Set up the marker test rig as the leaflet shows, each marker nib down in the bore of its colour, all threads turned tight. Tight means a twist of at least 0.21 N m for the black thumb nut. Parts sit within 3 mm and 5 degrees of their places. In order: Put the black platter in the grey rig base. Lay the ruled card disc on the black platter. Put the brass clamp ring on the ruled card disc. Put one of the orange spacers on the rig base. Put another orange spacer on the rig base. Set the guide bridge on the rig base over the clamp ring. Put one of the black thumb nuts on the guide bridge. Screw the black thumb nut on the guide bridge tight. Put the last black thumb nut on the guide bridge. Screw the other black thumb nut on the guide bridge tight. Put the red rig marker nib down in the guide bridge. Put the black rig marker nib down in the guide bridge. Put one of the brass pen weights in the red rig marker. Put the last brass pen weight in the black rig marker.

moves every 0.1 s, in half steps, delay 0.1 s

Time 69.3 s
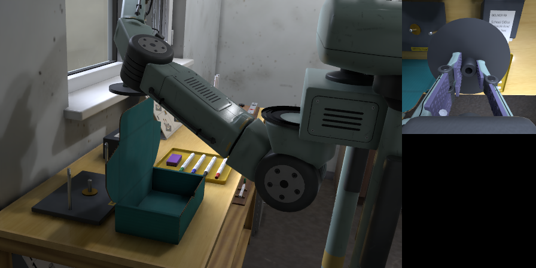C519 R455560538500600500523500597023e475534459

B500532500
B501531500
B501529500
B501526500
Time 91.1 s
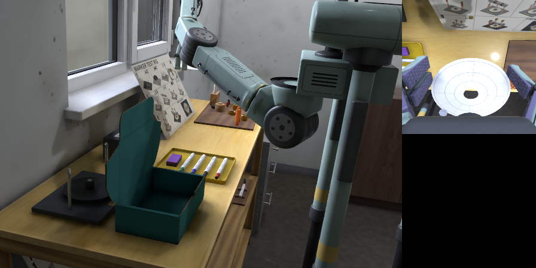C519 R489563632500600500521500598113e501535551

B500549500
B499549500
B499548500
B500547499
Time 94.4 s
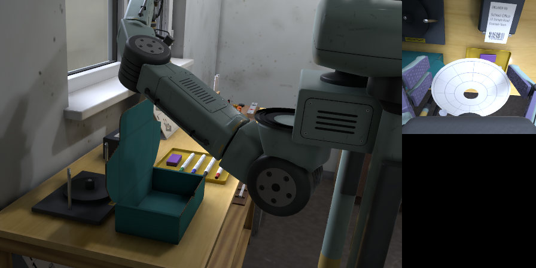C519 R461561538500600500515500599113e474534458

R425540419500488500500
R429556425500492500500
R434566429
R439570430499504498500e465536427
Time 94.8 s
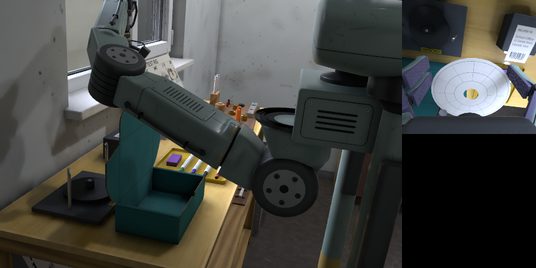C519 R446570522500600500508500600113e464538440

R444574427499512498500e469536421
R448574426500516500500
R451574424500516500500
R454578426500514500500
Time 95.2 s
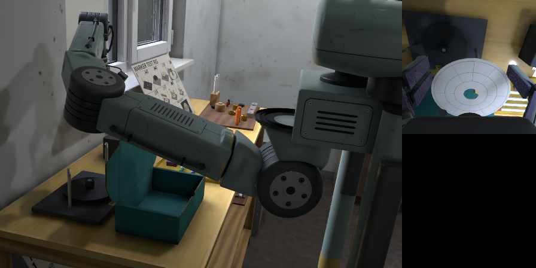C519 R435585507500600500517500599113e457546424

R459588435500510500500e486544435
R464594446498506501500
R475592463
R485584475500498500500
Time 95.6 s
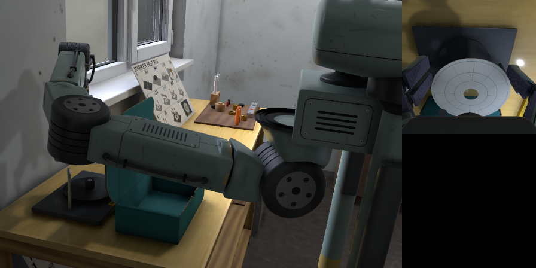C519 R427600495500600500523500597113e454555410

R492560488
R499538496
R500520500
R500506500
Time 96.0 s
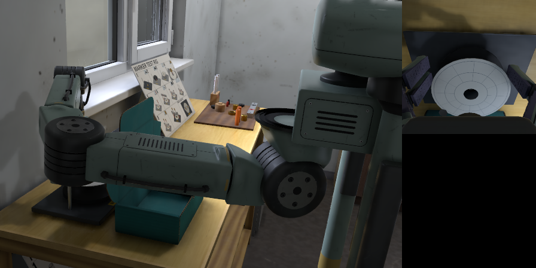C519 R425615492500600500522500598113e453563407

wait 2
R500500500
R498504501
R498508501e500498500
R498512501e500498500
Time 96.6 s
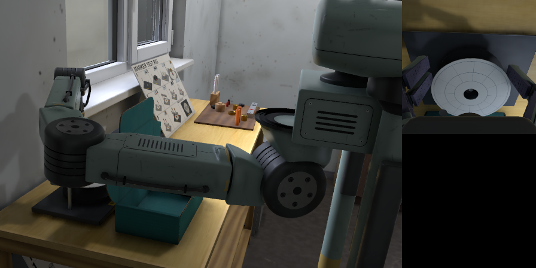C519 R425615492500600500522500598113e453564407

R500512500
R499512498
R499512498
R500512500
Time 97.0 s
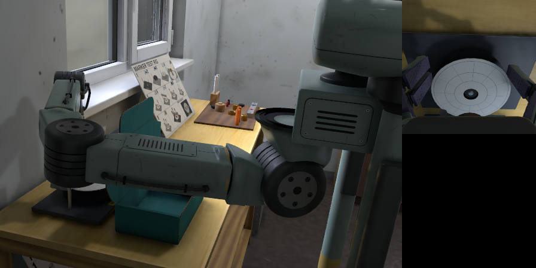C519 R425617492500600500522500598113e453564406

R500512500
R500512500
R500512500
R502512499
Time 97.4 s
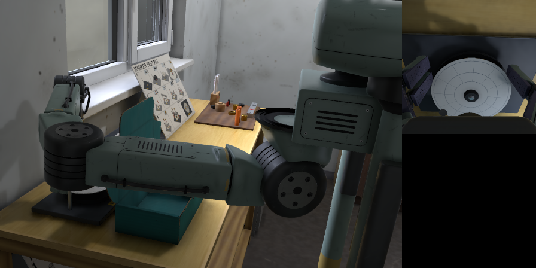C519 R425620492500600500522500598113e453566406

R500510500
R500506500
R500504500500500500507
hold
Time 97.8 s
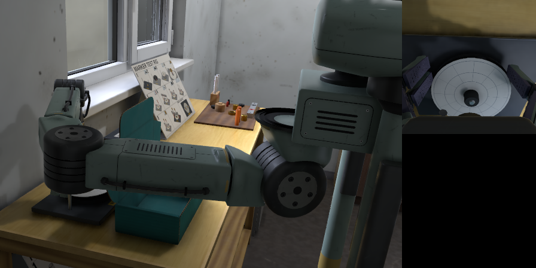C519 R425622492500600500522500598113e453567406

R500500500
hold
hold
hold
R501486502500500500460
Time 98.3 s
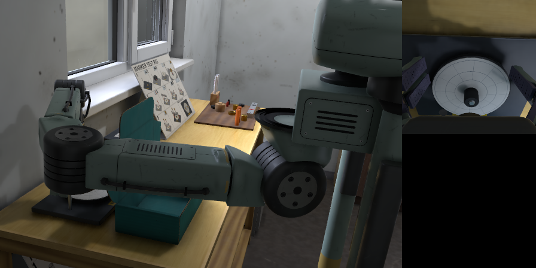C519 R425622492500600500522500598120e453567406

R504466505500498500460
R513440517500488500460e501466518
R527422530500480500460e503454526
R539410543500476500460e505448540
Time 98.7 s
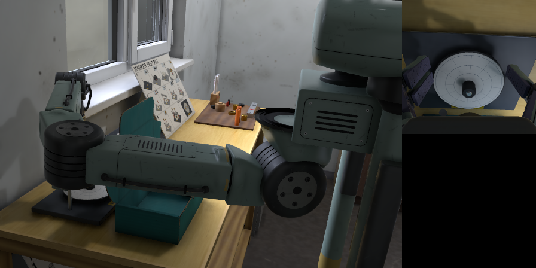C519 R426616493500600500519500598108e453564407

R546406551500474500460e508446550
R553410554500478500465
R558412552500484500500
R564418550
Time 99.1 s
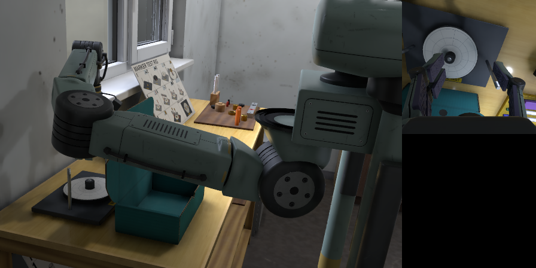C519 R435597503500600500502500600072e454553416

R568420549
R572422548499502498500e522454554
R572420550500504500500e526450555
R570424549500506500500e529454556
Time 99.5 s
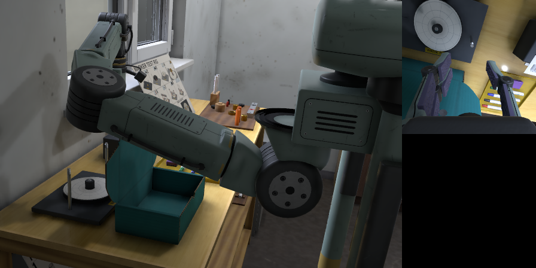C519 R449580513500600500499500600056e458544427

R572424550500508500500
R576426553500508500500
R576434555500506500500
R581446564500508500500
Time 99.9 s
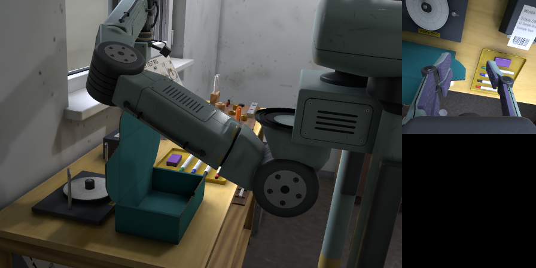C519 R464565524500600500504500600056e464535439

R580466571500508500500e551476577
R578492578500508500500e551488577
R580510585500510500500e555500582
R578526584500510500500e552512579
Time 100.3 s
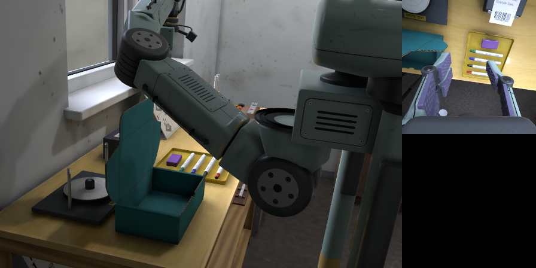C519 R480557538500600500509500600056e475531456

R575534581502508499500e552516573
R573538581502508499500
R573540581502510501500
R567538574502510501500
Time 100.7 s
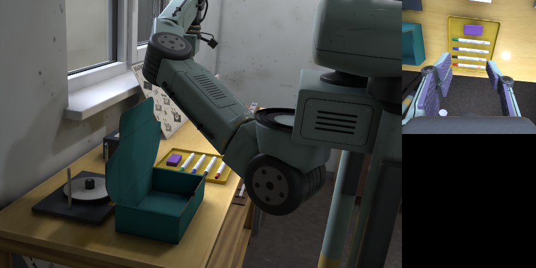C519 R496563555500600499515501599056e486534472

R555532563502508501500
R538522545
R523514529502504499500
R510508514
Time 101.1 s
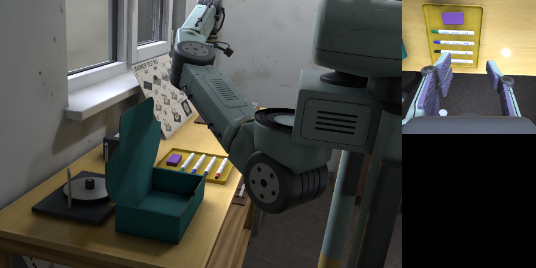C519 R507569569500600499521501598056e499538484

R504502505
hold
hold
hold
B500499500
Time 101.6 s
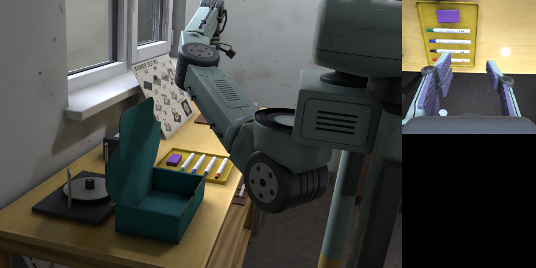C519 R509570570500600500522500598056e501539485

B500496500
B500492500
B500489500
B500486500
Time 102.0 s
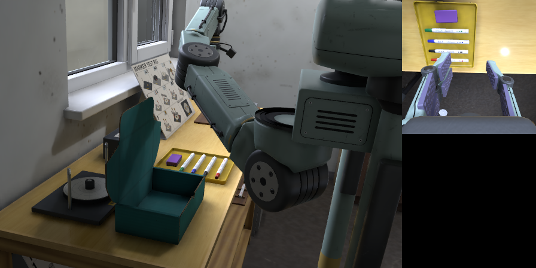C519 R509570572500600500522500598056e501539487

B500483500
B500480499
B500477499
B500475499
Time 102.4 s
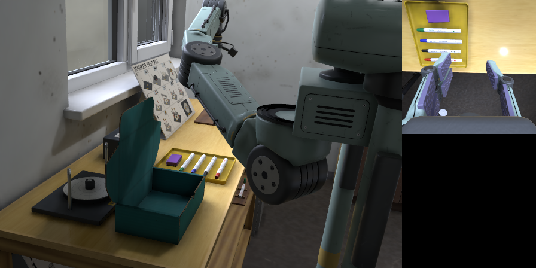C519 R511570580500600500522500598056e503539493

B500473500
B499470500
B499467500
B500464499
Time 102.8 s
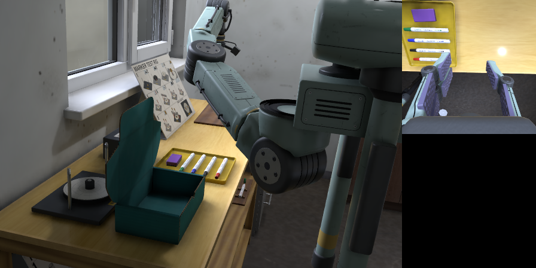C519 R514570591500600500522500598056e505539504

B500462499
B500460499
B500460500
B500458500
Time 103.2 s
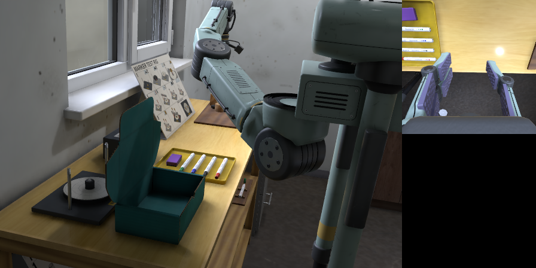C519 R519570606500600500522500597056e509539519

B499456499
B499454499
B500453499
B500453499
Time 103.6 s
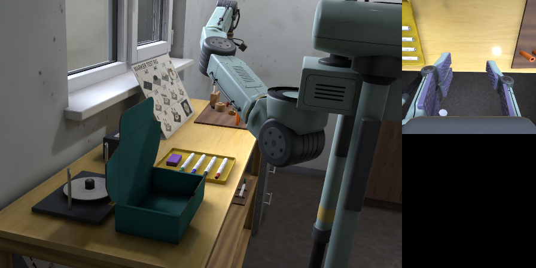C519 R524570624500600500523500597056e514539537

B500453499
B500452499
B500452500
B499452499
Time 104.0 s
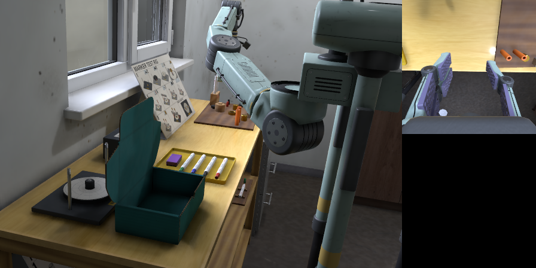C519 R529570643500600500523500597056e519539556

B499452499
B500453499
B500452500
B500454499
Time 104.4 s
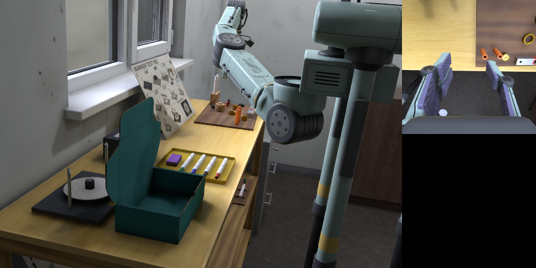C519 R534570662500600500523500597056e524539575

B499455499
B500457499
B500458500
B500460500
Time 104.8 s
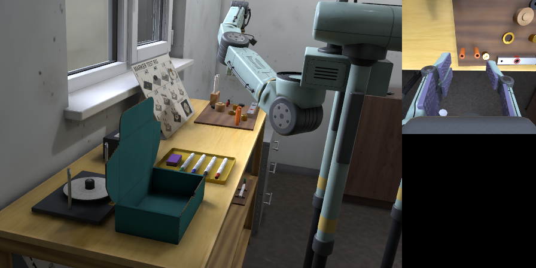C519 R539570681500600500523500597056e530539594

R499500498 B499461499
B499463499
B500465499
B500468500
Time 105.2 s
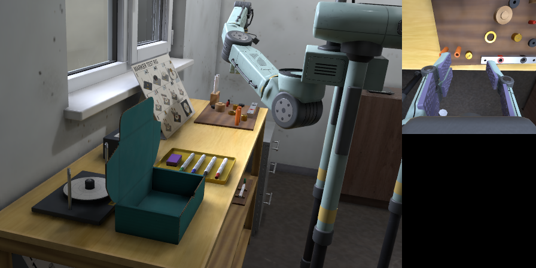C519 R544570696500600500523500597056e534539609

B500470500
B500473500
B500476499
B500479499
